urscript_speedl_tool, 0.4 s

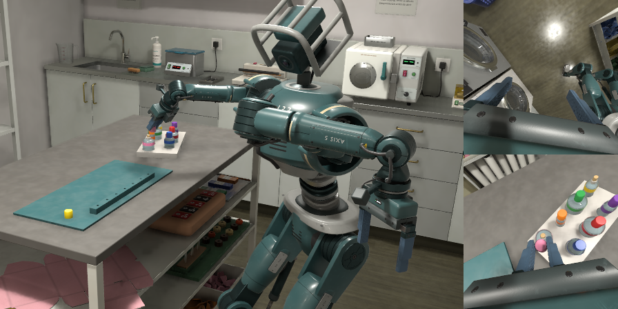R -286 582 2044, -49 78 40, 62 0 78, 23. L 312 503 943, 0 100 0, -39 0 92, 110. Base. Camera 706, 1 32 95, 100 -4 0

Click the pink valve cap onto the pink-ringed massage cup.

speedl(in_tool([-0.015, 0.010, 0.023, 0.00, 0.00, 0.00]), a=5) # right
rq_move(255) # right
speedl(in_tool([0.000, 0.000, 0.000, 0.00, 0.00, 0.00]), a=5) # left
rq_move(0) # left
set_base([0.000, 0.000, 0.000])
